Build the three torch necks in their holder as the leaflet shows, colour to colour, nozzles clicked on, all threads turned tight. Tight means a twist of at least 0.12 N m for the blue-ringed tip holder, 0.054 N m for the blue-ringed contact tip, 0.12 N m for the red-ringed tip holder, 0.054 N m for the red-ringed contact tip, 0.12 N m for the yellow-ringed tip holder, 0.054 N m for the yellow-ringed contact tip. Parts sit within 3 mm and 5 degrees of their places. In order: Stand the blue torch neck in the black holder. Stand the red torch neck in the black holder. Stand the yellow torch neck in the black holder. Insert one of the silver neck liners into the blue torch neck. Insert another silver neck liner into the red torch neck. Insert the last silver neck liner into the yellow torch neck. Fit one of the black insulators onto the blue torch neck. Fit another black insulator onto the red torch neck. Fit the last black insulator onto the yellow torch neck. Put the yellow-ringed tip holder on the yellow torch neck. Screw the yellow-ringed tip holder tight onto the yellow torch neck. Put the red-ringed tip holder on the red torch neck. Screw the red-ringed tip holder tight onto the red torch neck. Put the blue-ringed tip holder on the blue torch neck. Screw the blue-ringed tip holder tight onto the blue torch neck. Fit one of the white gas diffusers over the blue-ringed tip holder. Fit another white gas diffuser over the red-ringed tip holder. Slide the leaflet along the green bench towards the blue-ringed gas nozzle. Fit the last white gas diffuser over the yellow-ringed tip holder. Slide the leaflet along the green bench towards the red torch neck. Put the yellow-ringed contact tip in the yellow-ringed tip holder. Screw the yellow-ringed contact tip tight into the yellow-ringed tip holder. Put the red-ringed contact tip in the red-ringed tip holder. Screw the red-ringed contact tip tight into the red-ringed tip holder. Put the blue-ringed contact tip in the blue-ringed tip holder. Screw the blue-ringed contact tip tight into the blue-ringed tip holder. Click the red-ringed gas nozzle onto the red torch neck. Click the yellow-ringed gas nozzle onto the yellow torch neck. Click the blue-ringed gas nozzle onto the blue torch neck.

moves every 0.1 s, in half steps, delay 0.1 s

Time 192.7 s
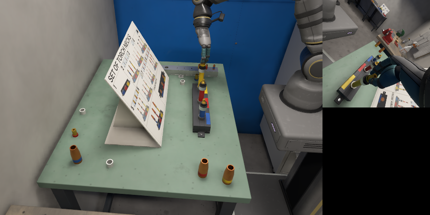C540 R537610460501600500475500403007t512529605i520547606m505550605e601536441

R502500501499642502500
R502500501500642500500
R501500503500642500500
R499500502500632500500
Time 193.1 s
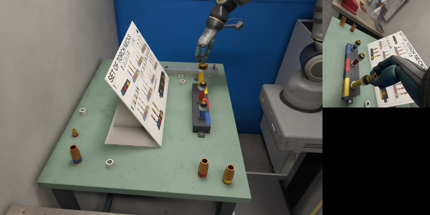C540 R537610460501600500413501452007t512529604i520547606m505550605e619530434

R499500502500616500500
R498500499502602501500
R496500500501596503500
R496500500501594503500
